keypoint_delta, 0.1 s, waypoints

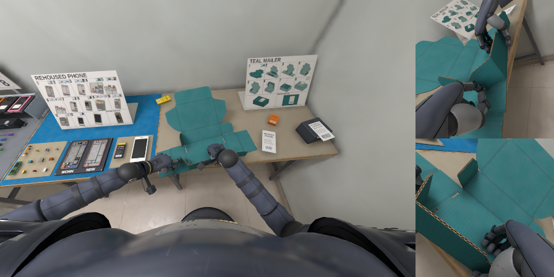R 27 669 307, 0 100 -1, -33 1 94, 41, tips 15 19 124, 21 77 125, 4 74 125, -12 71 121, -27 73 109. L -188 673 252, 9 99 10, -69 13 -71, 0, tips 33 -78 95, 29 -109 122, 5 -41 64, -10 -38 59, -22 -37 55. Base. Head 1 57. Camera 1509, 0 84 54, 100 0 0

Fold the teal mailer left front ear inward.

R501510500497499509507501480t501507499i500497500m500501500r500500500l500500500 L509501520495500493497501491t500500500i500498499m500500500r500500500l500500500 B500500500 E499500
